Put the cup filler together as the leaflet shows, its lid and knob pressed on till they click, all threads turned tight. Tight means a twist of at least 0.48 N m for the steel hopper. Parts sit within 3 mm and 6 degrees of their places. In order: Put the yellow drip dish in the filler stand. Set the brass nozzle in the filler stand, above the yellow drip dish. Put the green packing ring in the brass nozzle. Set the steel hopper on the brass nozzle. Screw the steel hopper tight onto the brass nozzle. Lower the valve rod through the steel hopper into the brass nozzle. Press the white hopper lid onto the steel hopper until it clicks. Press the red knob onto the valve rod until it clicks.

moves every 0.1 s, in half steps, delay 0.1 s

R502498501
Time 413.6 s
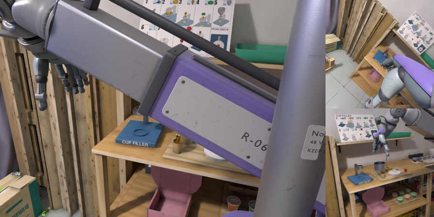C521 R442544380500600500517500599093t515490622i521603619m504605623r487605619l472601598e464504346

hold
R502500501
Re498500499
Re498500501
Re500496500
Re500498500
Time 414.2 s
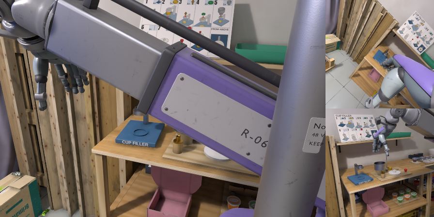C521 R442544380500600500517500599093t515490622i521603619m504605623r487605619l472601598e464503346

Re499496502
Re500496500
Re500496500
Re499498502
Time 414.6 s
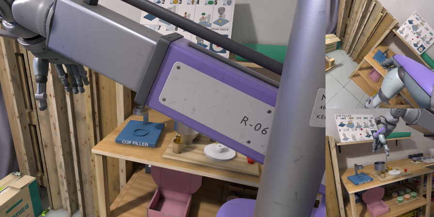C521 R442544380500600500517500599093t515490622i521603619m504605623r487605619l472601598e464502346

Re500494500
Re500494500
Re500496500
Re499496502
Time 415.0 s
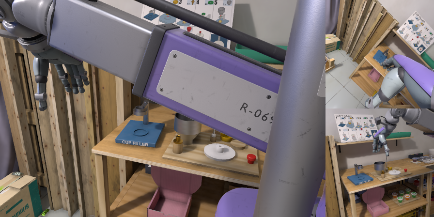C521 R442544380500600500517500599093t515490622i521603619m504605623r487605619l472601598e464502346

Re500494500
Re501492498
Re500494500
Re500494500
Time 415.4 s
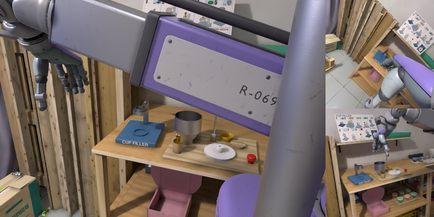C521 R442544380500600500517500599093t515490622i521603619m504605623r487605619l472601598e465500346

Re499494502
R504498501e500494500
Re500494500
hold
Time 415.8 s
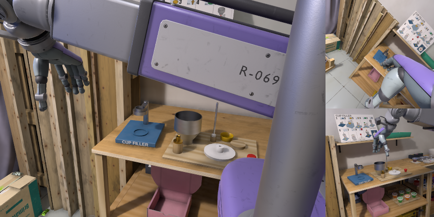C521 R442544380500600500517500599093t515490622i521603619m504605623r487605619l472601598e465499346

Re498498499
R502496501
hold
hold
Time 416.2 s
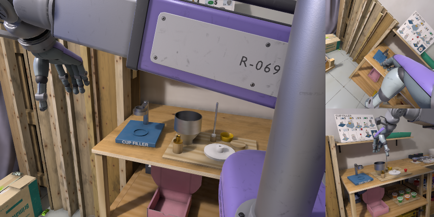C521 R442544380500600500517500599093t515490622i521603619m504605623r487605619l472601598e465498346

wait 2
Ri499500500m500493501r500498501
Ri497500500m500469498r500479503l501492504
Ri495500500m501449485r500454495l502470507
Rm502445472r503435471l507443493
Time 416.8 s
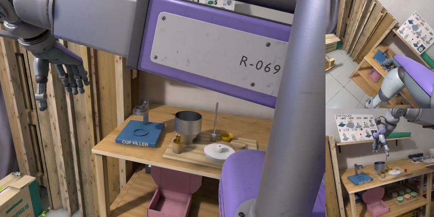C521 R442544380500600500517500599093t515490622i520603619m504595624r487601621l472600599e465498346

Ri497500500m502463471r504449461l509442473
Rr503472464l507462470
Rm501494491r502491481
Rm500496493l502497493
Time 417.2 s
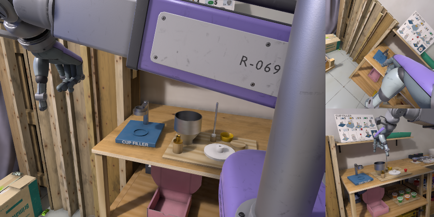C521 R442544380500600500517500599067t515490622i516603619m506540594r491534587l480536582e465498346

R503498503t500502500i500498501m500497494r500499496l502498493
R509502513499500502500t500506500i500495502l502499495
R520508528501502504500t500509500i500492502
R535516550502504509500t500510500i500491502
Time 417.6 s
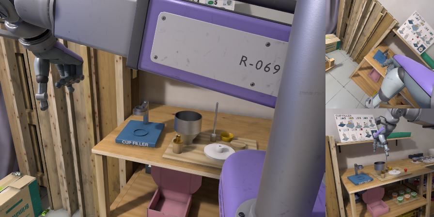C521 R442544381500600500517500599062t515492622i516601619m506536587r491531579l481532572e466498347

R548522570501506511500t500508500
R558528585503506511500t500510501i500491502m500499498r500499498l501500498
R561530592503506513500t500501500i500506499m500501500r500500499l501500500
R564532595503508513500t500502500i500504499m500500501r500501500
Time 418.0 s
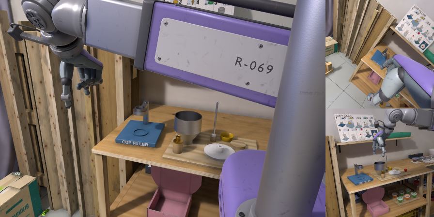C521 R451549394493600501520500598046t515503622i516592622m506536586r491531578l481532571e476503357

R562532595505508514500i500502499m500500501r500500501
R564530595505506514500i500497501
R567528594505506512500
R573526591504506509500i500496501
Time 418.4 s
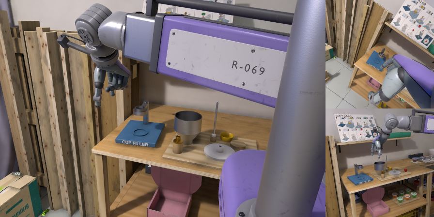C521 R463555414484599503525501597045t515505622i516594621m506536587r491531578l482532571e489509371

R577522586504506509500t500518499i500487502m500499498r500500497l501500498
R584518584504504507500t500499500i499500500m500501500r500500499l501500500
R589514579t500499500i500499500m500501500
R593508574t500491500i500504500m500501501
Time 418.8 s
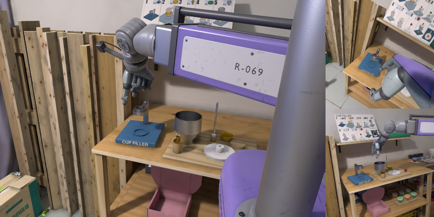C521 R478561432478597506528501596031t515514622i516585623m506536586r491531577l482532570e504514385

R596506568i500501500
R599502563501500498500
R602498560501500496500
R603496556499498496500
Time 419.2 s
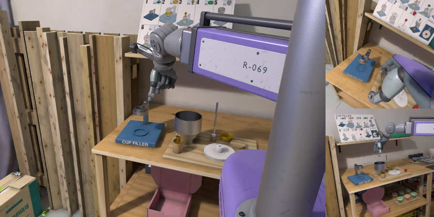C521 R500562448478597506528501596043t515505622i515590622m506537587r491531578l482532570e524515398

R603496556499498496500
R603496558
R601498555501500496500
R604500554501500496500
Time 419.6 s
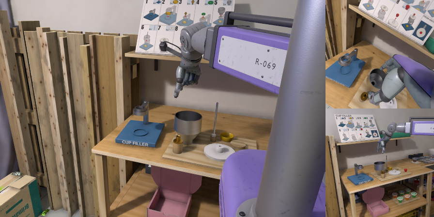C521 R521562460479598505526501596043t515505622i515590622m506537587r491531578l482532570e540515408

R604506552
R605514548503502503500
R607526540504506509500
R608540530506510516500
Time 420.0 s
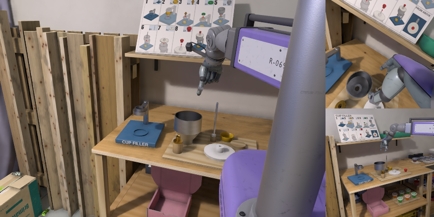C521 R540563470480598505526500596043t515505622i515590622m506537587r491531578l482532570e553516415

R606552521509512521500
R599562509510516525500
R595570502511518530500
R590574496514518533500
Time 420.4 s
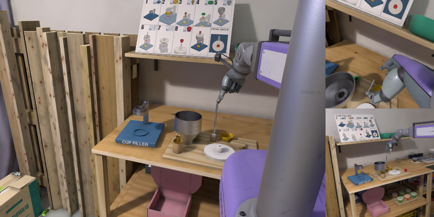C521 R563576475464592513536500593043t515505622i515590622m506537587r491531578l482532570e578531416

R583576492515518531500
R574574492515518529500
R561568495514516526500
R533552500508510517500
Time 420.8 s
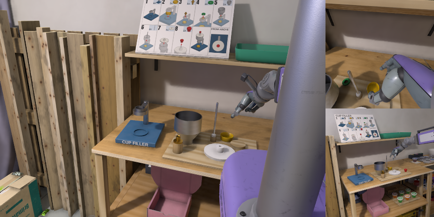C521 R578591475447580528547500588043t515505622i515590622m506537587r491531578l482532570e593549410

R507532504
R497514503
hold
hold
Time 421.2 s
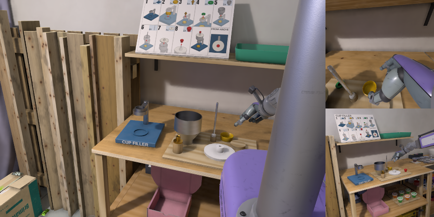C521 R580597476444577531549500587043t515505622i515590622m506537587r491531578l482532570e594553411

hold
hold
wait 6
R500506500t500502500i500498500
R495516503502498501500t500504500i500497501m500499499r500500499l501500499
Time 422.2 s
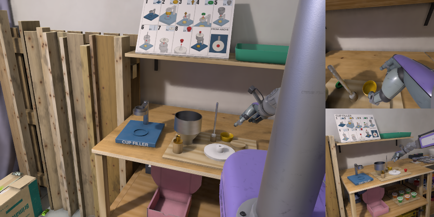C521 R580597476444577531549500587043t515505622i515590622m506537587r491531578l482532570e594553411

R490534508502494501500t500502500i500499500m500499500r499500500l500501500
R484548512500492500500i500499500r499500500
R483556516500490500500m500500501r500500501l500500501
R481558516500492500500r501500500
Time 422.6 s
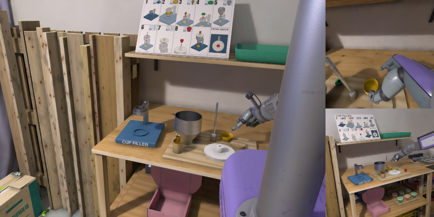C521 R578604477443577530546500589039t515508622i515588622m506536586r491531578l481532570e593559413

R480548513500494500500
R481536510i500492501r500500499
R484526506t500503500i500489501
R488518505t500504500
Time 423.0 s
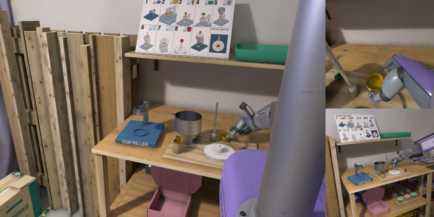C521 R574614480442577527542500591038t515508622i516586623m506536587r492531578l482532571e591568418

R493508502i500498500
Ri500502500
Rt500503500
Rt500504500i500506500
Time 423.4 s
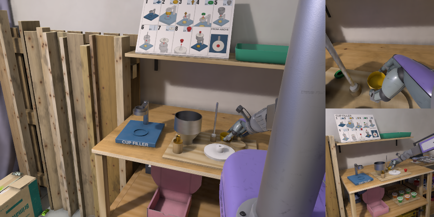C521 R572617481442577527542500591031t515511622i516578623m506536587r491531578l481532571e590570418

Rt500505500
Rt500505500i499505500
hold
hold
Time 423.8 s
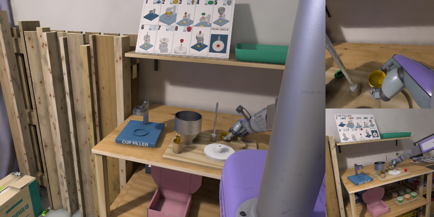C521 R572617481442577527542500591029t515516622i516584623m506536587r491531578l481532571e590570418

hold
R500486500t500499499i500497500m500500499
R500468500t500500499i500496500m500499497r500499497l501500498
R500442500r500499496l501500497
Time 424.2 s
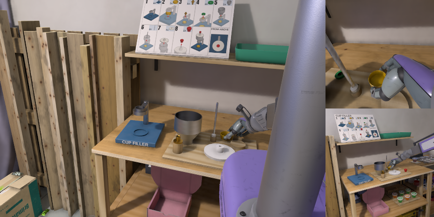C521 R572615481442577527542500591029t515516622i515584623m506536587r491531578l482532571e590569418

R499420504t500503500i500496500m500499496r500499496
R496400507r500499497l501500498
R496388509t500504500r500500497
R496382509m500499499l501500499
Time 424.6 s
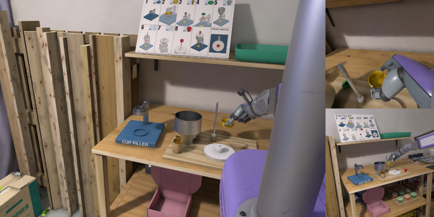C521 R571598482442577527542500591028t515516622i515582623m506535583r492530575l482532567e589557419

R494382509r500500498
R486386507m500500499
R472388505
R445410496501504502500
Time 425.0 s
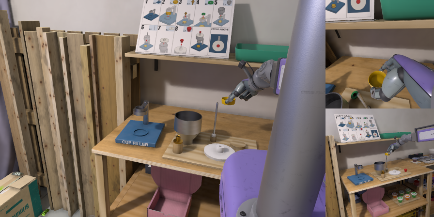C521 R569574484442577527542500591027t515516622i515582623m506534581r492530573l482532566e588537419

R421436488501506502500
R400472478502508501500
R394504472500510500500
R392528470499510502500
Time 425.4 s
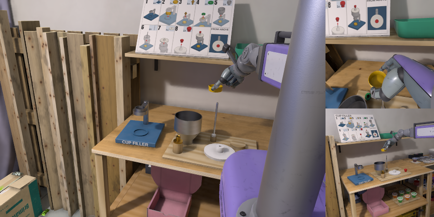C521 R552564482444577530547500588028t515516622i515583623m506535581r492530573l482532566e574526417

R394538471501508502500
R394540471501508502500
R395540469500510500500
R395540469500510500500
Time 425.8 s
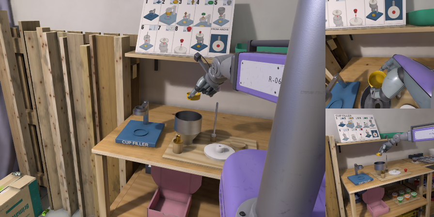C521 R530572476445576534553500585028t515516622i515583623m506535581r492530573l482532566e555532410

R396540469499508502500
R398540470499508502500
R398540472499510502500
R398542472500510500500
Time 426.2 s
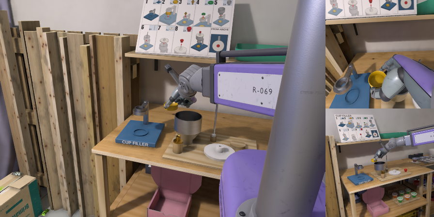C521 R508581470448576538558500581028t515516622i515583623m506535581r492530573l482532566e535539405

R402546473500510500500
R415560476498512501500
R439574486498514501500
R490578506499512502500
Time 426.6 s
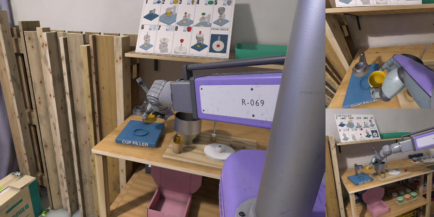C521 R487594465452576543566500575028t515516622i515583623m506535581r492530573l482532566e511551402

R533574523500510500500
R527558538500508500500
R497540545
R477524540
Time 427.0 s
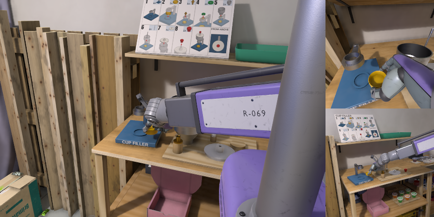C521 R491606471454576546570500571028t515516622i515583623m506535581r492530573l482532566e512561406

R478514527
R489504512
R497500503
hold
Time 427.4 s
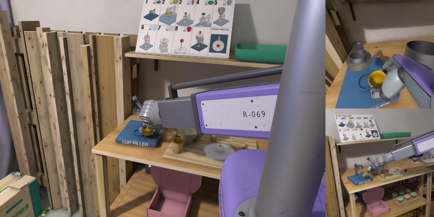C521 R487609476454576545570500571028t515516622i515583623m506535581r492530573l482532566e507565412

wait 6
R494498507
R484500514
R475504525
R470504529
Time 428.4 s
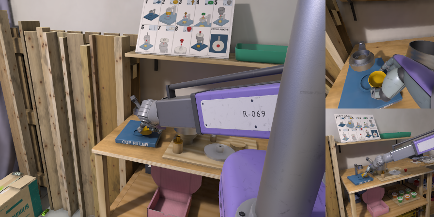C521 R485610478454576545570500571028t515516622i515583623m506535581r492530573l482532566e505565414

R472502528
R478502521
R491506510
R499508502
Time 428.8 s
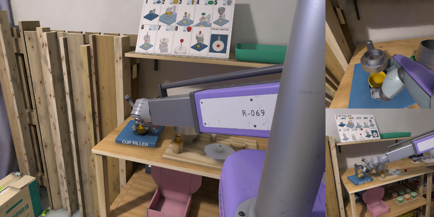C521 R479611483454576545570500571028t515516622i515583623m506535581r492530573l482532566e500566420

R502510499
R501510498
hold
hold
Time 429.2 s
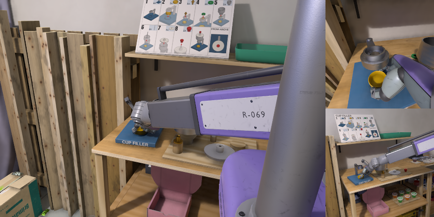C521 R479613483454576546570500571028t515516622i515583623m506535581r492530573l482532566e499569420

hold
R502500501t500502500i500498500
Rt500499500i500499500r500499500l501500500
Ri500501500r500500501l499500500
R502498499t500499500r500501500l500500501
Rt500499500i500502500r500500499l501500500
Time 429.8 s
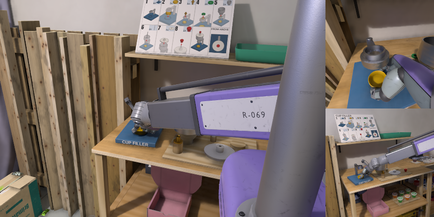C521 R479613484454576545570500571029t515515622i515583623m506535581r492530574l482531566e499569420

Rt500499500i500502500r500500499l501500500
R508494492t500495500i500505500
R516488486t500494500i500505500m500501503r500500502l500501502
R525482474t500494500i500503500m500501504r500501503
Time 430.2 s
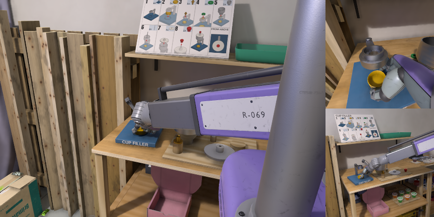C521 R480613483454576545570500571034t515512622i515587622m506535581r492530573l482531566e500569420

R534476465m500501504l500501502
R539470461i500499500m500501503r499501502l500501502
R542466459r499500502
R542464457
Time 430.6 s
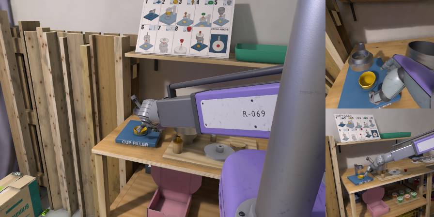C521 R487608476454576545570500571040t515507622i515588622m506536586r491531577l482533568e506565413

R542462457r500500501l500500501
R533468467
R521480481
R513490491l501500501
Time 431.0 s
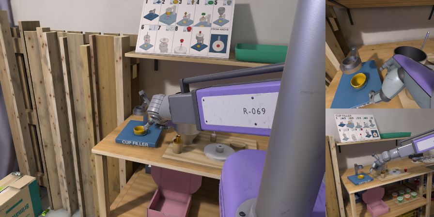C521 R494601468454576545570500571040t515507622i515588622m506536586r491531578l482533569e514558405

hold
hold
Rl500500501
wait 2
Rt500499500i500501500m500500501
Rt500496500i502505499m499506511
Rt500490500i505510498m498524528
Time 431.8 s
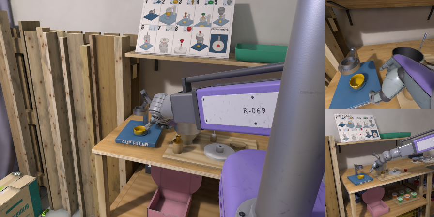C521 R495601468454576545570500571042t515506622i515589622m506537589r491531579l482532570e515557404

Rt500486500i506513497m499545533
Rt500487500i506511498m501554525
Ri504506499m502547511
Rm501529502
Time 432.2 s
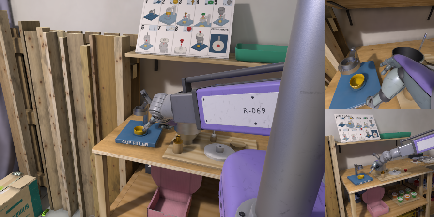C521 R495601468454576545570500571086t515492622i522602619m505585623r491531579l482532570e515557404

hold
hold
R500496494499504498500t500503500i500497501m500496500
R499490489495508495500t500507500i500494502m500492500
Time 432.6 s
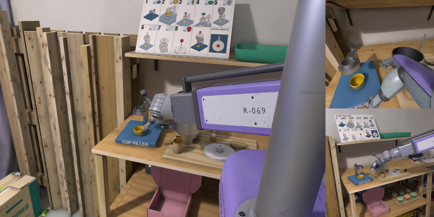C521 R495601468454576546570500571093t515490622i523603619m506605623r491531579l482532570e515557404

R497484481492516492500t500510500i500492503m500489500
R494478474488522491500t500511500i500490503m500489500
R496476468483526487500t500510500i500490502m500489500
R501476463481528487500t500511500i500489502m500489500
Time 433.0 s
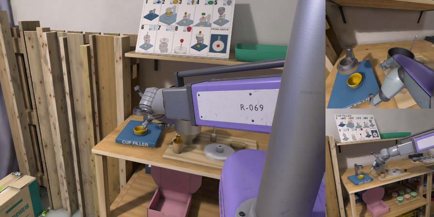C521 R494597462467583545580500560073t515503622i523592622m506591623r491531579l482532570e507551402

R508476463479530486500t500510500i500489501m500489500
R513478464478530488500t500508500i500489500m500489500
R519484466476530488500t500506500m500489500
R523486467476530490500t500505500i500494500m500489500
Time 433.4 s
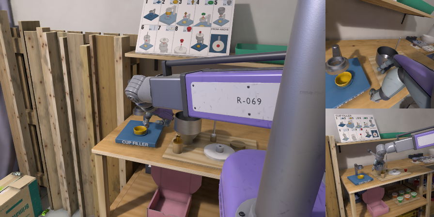C521 R497594456481591538590500544051t515513622i523579623m506579623r491531579l482532570e500546403

R528488472475532492500t500506500i500495500m500494500
R532488479477530492500t500507500i500495500m500495500
R536492489475530493500t500508500i500494500
R538496495474530495500t500500499i500497500
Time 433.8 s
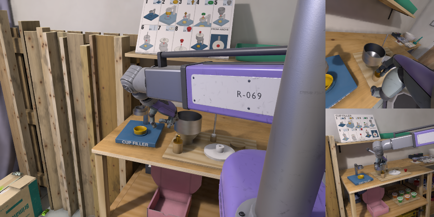C521 R503592450494597525597500524037t515520622i523573623m506570623r491531579l482532570e497541408

R543500509474532497500t501509497i500491499m500494498r500499498l501500499
R547504518476530498500t500501500i500498500m501500500r500500499l500500501
R546508522476528498500t500503500i500498500m500499500l500500501
R541510519480524499500t501512497i500494499m500495498r500499497l501500499
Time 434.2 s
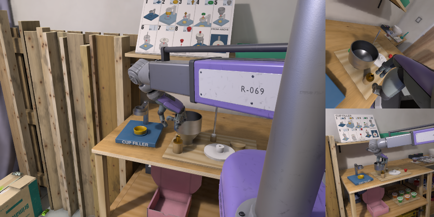C521 R512593451499600509600501502027t516525621i523567623m506567623r491531578l482532570e499539421

R528518513485518500500t500501500i500501500m500502500r500500499l500500501
R515522506
R506514500r500500501
hold
